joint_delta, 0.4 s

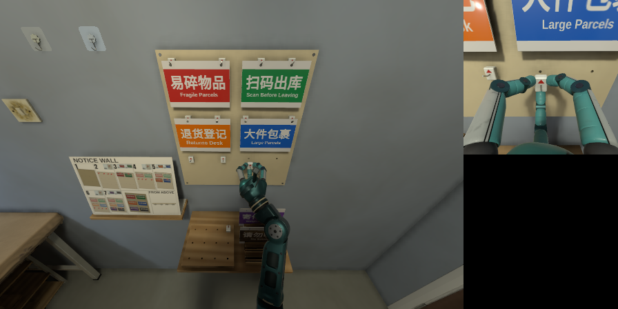R joints -73 20 117 74 -47 68, 143 570 354, 8 100 4, 86 -5 -50, 20, tips 0 -18 152, 17 10 152, -16 9 152. Torso joints 594. Base. Head 86 33. Camera 36 89 734, 6 84 -54, 100 -7 0

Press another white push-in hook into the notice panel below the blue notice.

R493524471492501498485t500522488i472483480m527485483 B500500500
